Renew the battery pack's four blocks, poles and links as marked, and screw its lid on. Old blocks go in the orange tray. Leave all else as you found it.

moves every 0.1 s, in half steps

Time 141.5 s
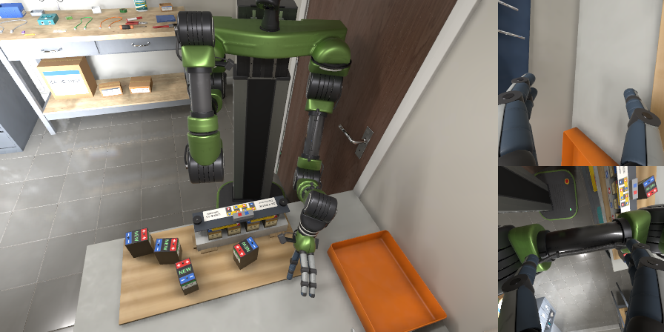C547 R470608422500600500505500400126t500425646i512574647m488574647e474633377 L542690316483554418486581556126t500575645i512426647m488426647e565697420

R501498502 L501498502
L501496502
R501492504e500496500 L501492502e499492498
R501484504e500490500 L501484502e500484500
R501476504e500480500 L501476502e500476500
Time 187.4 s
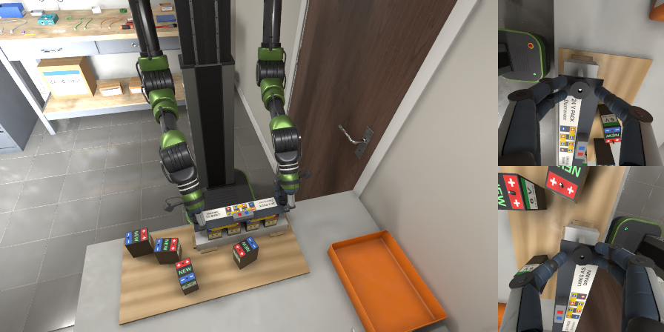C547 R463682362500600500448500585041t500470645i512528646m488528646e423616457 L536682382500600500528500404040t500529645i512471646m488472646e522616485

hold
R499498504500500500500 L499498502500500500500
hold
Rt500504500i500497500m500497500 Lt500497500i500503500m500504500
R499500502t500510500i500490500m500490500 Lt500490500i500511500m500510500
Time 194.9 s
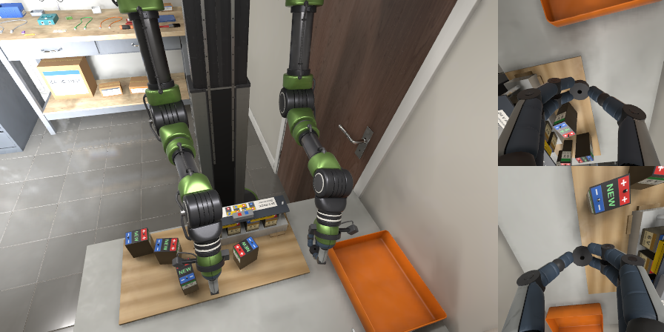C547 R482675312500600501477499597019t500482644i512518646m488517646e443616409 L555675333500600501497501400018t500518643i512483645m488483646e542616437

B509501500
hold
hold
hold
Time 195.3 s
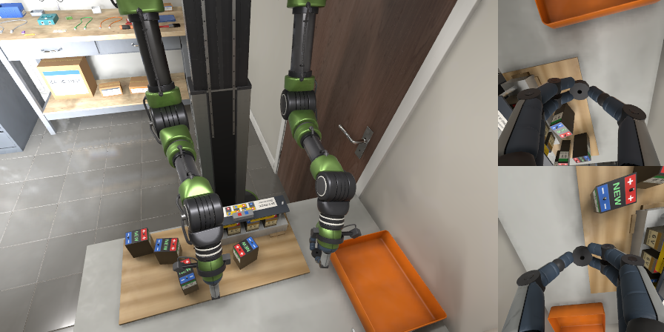C547 R482674311500600500477500597019t500482644i512518646m488517646e443617408 L555674332500600501497501400018t500518643i512483645m488483646e543616435

hold
hold
hold
hold
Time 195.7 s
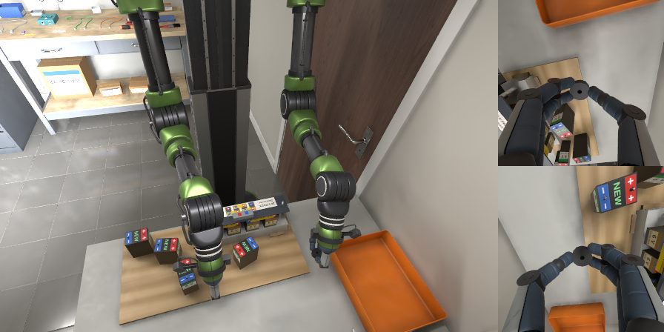C547 R483675310500600501477499597019t500482644i512518646m488517646e444616407 L556675331500600501497501400018t500518643i512483645m488483646e543616434

hold
hold
hold
hold
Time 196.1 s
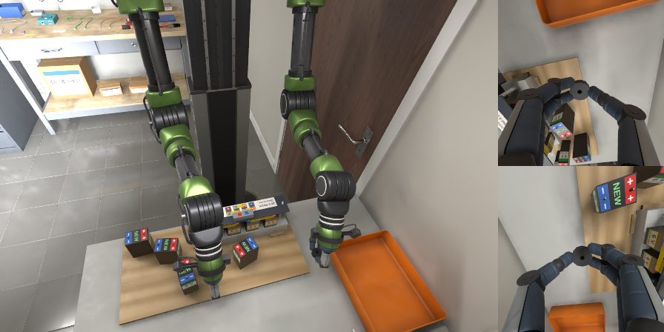C547 R483674311500600500477500597019t500482644i512518646m488517646e444616407 L556674331500600501497501400018t500518643i512483645m488483646e543616434

R500502523 L514504516
R501506548 L530512533
R502522583500502500500 L543538553500502500500
R505540603 L548568561
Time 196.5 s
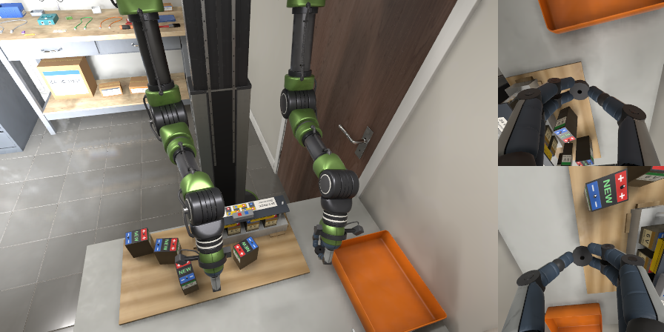C547 R483676318500600500477500597019t500482644i512518646m488517646e441618413 L560677336500600501497501400018t500518643i512483645m488483646e544617438

R504576605500504500500 L543604555498502499500
R504608592t500513495 L535628541498502499500
R501630565500504500500 L522638527500504500500
R500636539 L513632514
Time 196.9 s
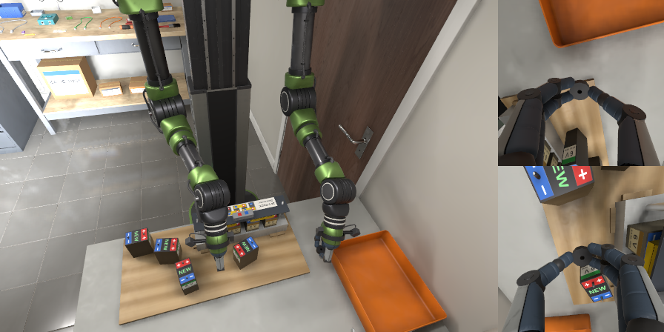C547 R483693334500600500479500598019t500482644i512518646m488517646e437620424 L567698344500600500495500400018t500518643i512483645m488483646e545618441

R501620521 L504610507
R499594510 L501582502498500499500
R500562506 L499552504
R499538504 L498532506
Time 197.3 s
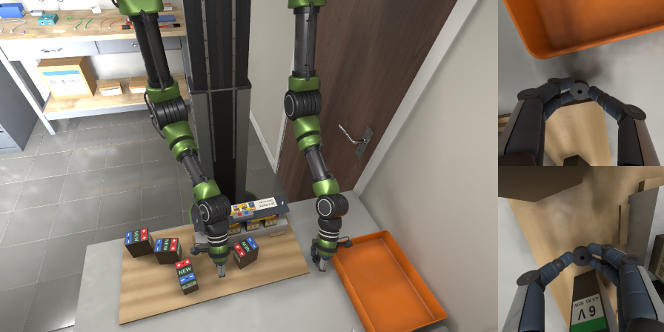C547 R484712337500600501480499598019t500482644i512518646m488517646e439620421 L567716344500600501494501400018t500518643i512483645m488483646e547616434

R499524504 L499518504
R499516502 L499514504
L500508500
L500504500
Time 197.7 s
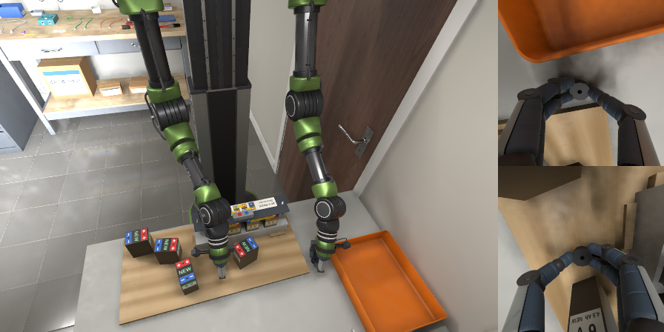C547 R484716337500600500480500598019t500482644i512518646m488517646e440619419 L567719345500600500494500400018t500518643i512483645m488483645e548615431

Rt500514495i500488496m500487495
hold
Lt500479492m500519492
Rt500510496i500491497m500490496
Rt500504499i500497499m500497499
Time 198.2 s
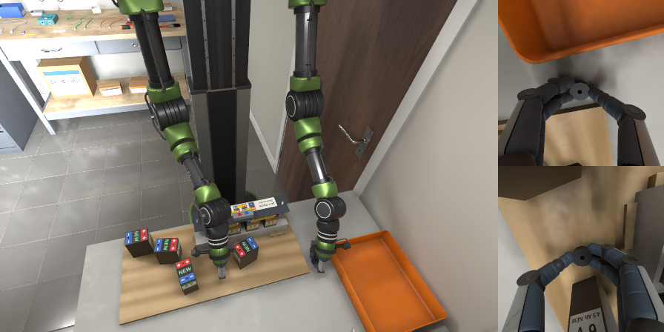C547 R484716337500600500480500598019t500482644i512518646m488517646e440619419 L567719345500600500494500400018t500518644i512483645m488483645e548615431

Rt500499500i500501500m500501500
R499498502t500498500i500502500m500502500 Lt500481492i500516493m500517492
Rt500497500i500503500m500503500 Lt500482493i500515494m500517493
R499496502t500496500i500504500m500504500 Lm500516493
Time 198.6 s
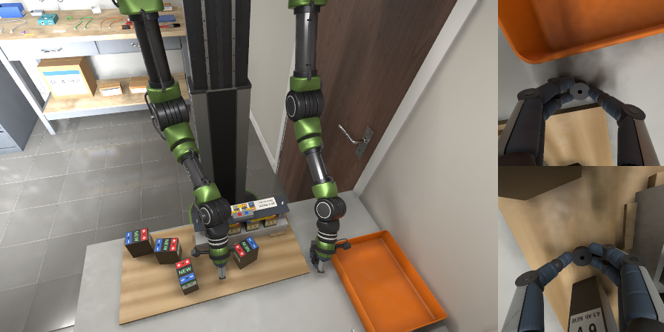C547 R484716337500600500480500598024t500479644i512520646m488519646e440619419 L567719344500600500494500400018t500518644i512483645m488483645e548615431

R499492502t500488500i500512500m500513500 Li500514495
R499474502t500489501m500511501
R499452502t500492501i500508501
R501420504
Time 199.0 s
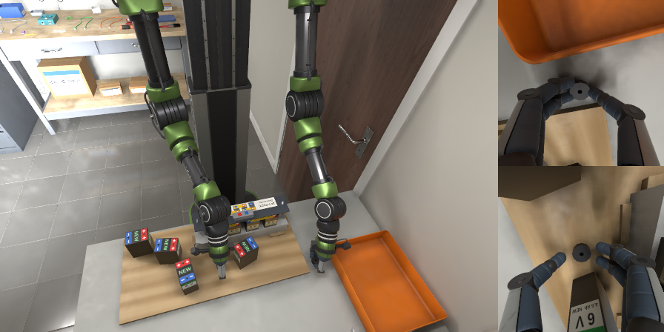C547 R484712337500600500480500598045t500468645i512531646m488530647e439620421 L567719344500600500494500400018t500518644i512483645m488483645e548615431

R502394507500498500500m500501500
R508372517500496500500 Lt500483493m500515494
R513360526502494501500
R525360546
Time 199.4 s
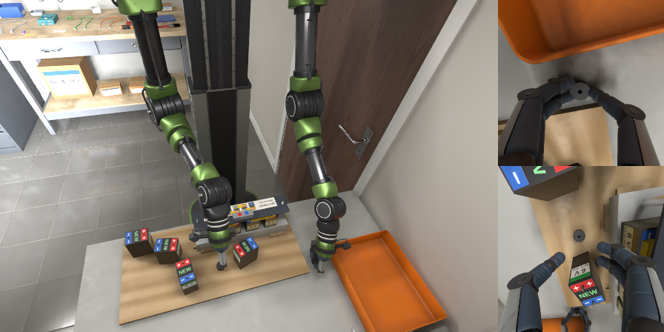C547 R485691339500600500478500598047t500467645i512532647m488531647e435620429 L567719344500600500494500400018t500518644i512483645m488483645e548615431

R536370566502494501500 Lt500482493
R551400593504494501500
R561430610504494501500
R563468611
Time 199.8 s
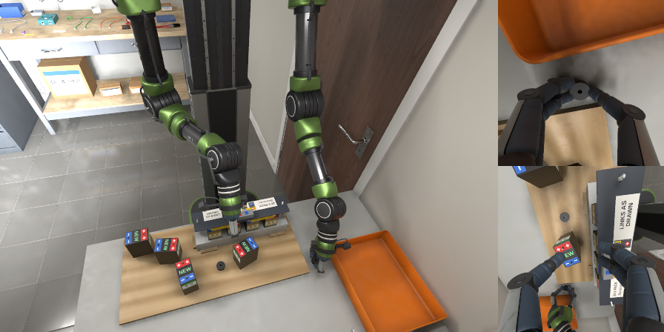C547 R493671354500600501474499597047t500467645i512532647m488531647e431620434 L567719344500600500494500400018t500518644i512483645m488483645e548615431

R556496600502498501500
R539520569
R520530541
R508524517
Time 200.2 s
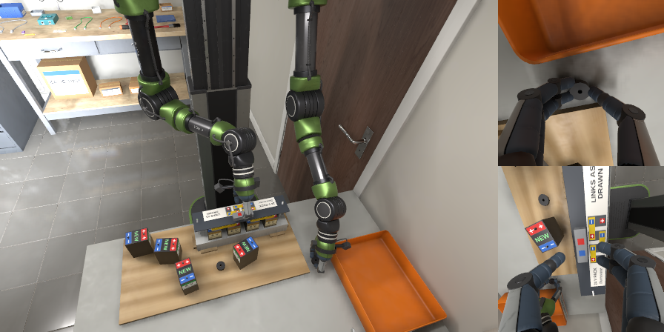C547 R501673368499600502474498596047t500467645i512532647m488531647e428620436 L567719345500600500494500400018t500518644i512483645m488483645e548615431

R502512507
hold
R499500502500498500500
hold
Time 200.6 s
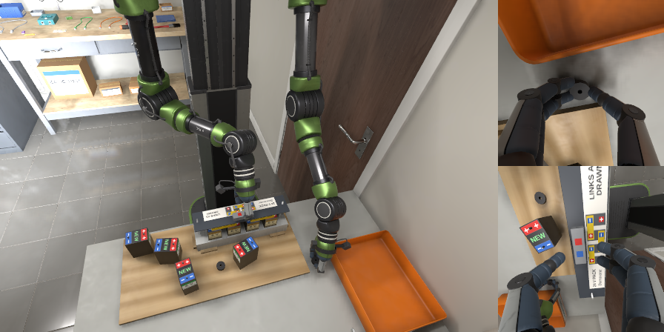C547 R501674368499600502473498596047t500467645i512532647m488531647e428620436 L567719345500600500494500400018t500518644i512483645m488483645e548615431

hold
R498508499t500504500i500495500m500496500 Lt500487495i500511496m500511496
R498516499t500505500m500495500 L499498502t500495499i500504499m500504499
R499526498t500505500i500494500m500495500 Lt500501500i500499500m500499500
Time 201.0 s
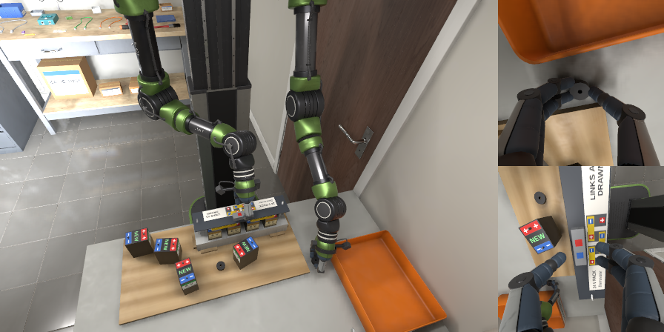C547 R501676368499600502473498596042t500470645i512529647m488529647e428620436 L567719345500600500494500400019t500519644i512482645m488483645e548615431

R501530498t500505500i500494500m500495500 L499496502t500502500i500498500m500498500
R500532500t500505500i500494500m500495500 L498496501t500503500i500497500m500497500
R499528502t500505500i500494500m500495500 L498492501t500504500i500496500m500496500
R498522501t500505500i500494500m500495500 L499476502500504500500t500511500i500488500m500488500
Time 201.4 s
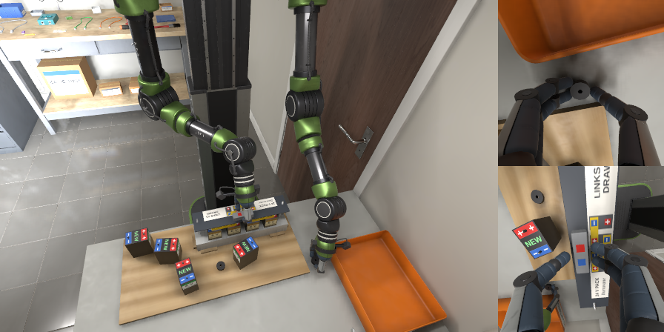C547 R501681368499600502473498596030t500476645i512522647m488523647e428620436 L567718345500600500494500400026t500522644i512479646m488479646e548615432

R498514501t500505500i500494500m500495500 L500460500500510500500t500510501i500490501m500489501
R498508501t500505500i500494500m500495500 L500448500498536499500
Rt500505500i500494500m500495500 L498442499499566498500
Rt500501500i500499500m500495500 L499438498499594498500
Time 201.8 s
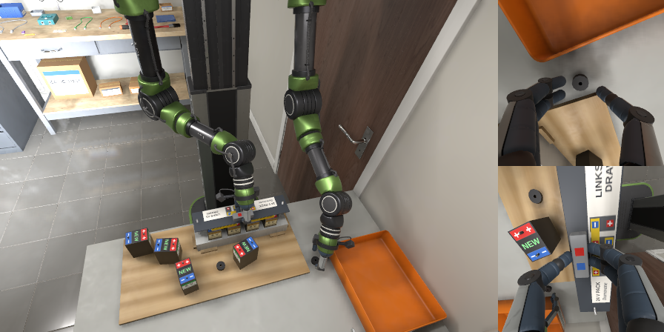C547 R501683368499600502473498596020t500481646i512517647m488518647e428620436 L567710345501600500475500403045t500532645i512470646m488469647e547616436

R499500502t500499500m500495500 L497436497499610498500i500499500
Rt500510497i500492497m500494498 L495438495499616496500
Rt500526487i500479491m500482492 L491440494497618495500
R499498502t500539476i500469484m500472485 L489444493498616493500
